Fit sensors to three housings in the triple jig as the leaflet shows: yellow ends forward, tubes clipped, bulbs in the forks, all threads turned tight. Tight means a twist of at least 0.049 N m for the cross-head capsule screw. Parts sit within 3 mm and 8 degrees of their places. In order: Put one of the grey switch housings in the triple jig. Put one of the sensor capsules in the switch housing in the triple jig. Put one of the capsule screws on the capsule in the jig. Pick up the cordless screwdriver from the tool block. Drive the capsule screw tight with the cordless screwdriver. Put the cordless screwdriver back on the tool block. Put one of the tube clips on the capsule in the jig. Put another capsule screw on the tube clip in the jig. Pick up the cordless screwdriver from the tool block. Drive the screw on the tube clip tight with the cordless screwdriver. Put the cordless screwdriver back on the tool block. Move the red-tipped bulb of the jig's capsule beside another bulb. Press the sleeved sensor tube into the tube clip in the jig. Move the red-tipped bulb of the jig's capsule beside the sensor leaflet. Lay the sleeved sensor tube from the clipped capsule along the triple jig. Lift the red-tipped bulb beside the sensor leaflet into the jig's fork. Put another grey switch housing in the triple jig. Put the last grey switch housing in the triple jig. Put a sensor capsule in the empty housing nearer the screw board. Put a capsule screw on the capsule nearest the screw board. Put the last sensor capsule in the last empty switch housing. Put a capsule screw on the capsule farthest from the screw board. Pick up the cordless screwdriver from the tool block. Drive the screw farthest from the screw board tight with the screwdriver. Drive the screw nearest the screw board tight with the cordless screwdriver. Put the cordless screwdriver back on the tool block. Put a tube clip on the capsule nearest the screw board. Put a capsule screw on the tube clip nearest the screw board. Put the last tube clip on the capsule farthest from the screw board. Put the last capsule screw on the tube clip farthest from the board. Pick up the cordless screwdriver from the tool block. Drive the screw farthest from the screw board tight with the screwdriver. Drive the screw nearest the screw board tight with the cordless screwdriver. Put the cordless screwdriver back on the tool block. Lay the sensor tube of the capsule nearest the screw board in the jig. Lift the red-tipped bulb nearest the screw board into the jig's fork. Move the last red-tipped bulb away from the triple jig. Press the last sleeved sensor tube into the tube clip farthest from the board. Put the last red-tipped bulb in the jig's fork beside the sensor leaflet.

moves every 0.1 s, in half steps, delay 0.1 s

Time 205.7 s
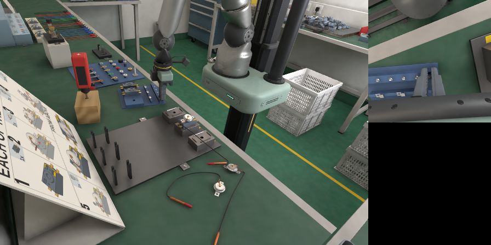C536 R489620452500600500533500406006e518476459

R502446499
R503432495
R518436472500496500500
R534450448500490500500
R549470431500486500500
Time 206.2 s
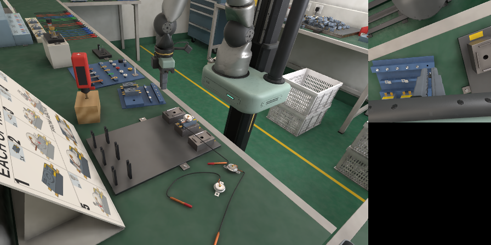C536 R490605449500600500534500406006e533468464

R555486423500486500500
R557494418502486499500
R557496418499484498500
R556496417499484498500
R555496420500486500500
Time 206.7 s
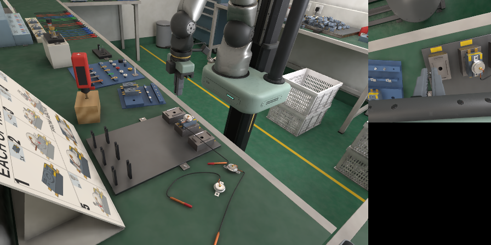C536 R505601428500600500547500412006e543467462

R554502424500486500500
R547512432499488498500
R528524456499492498500
R511532483
R503522497
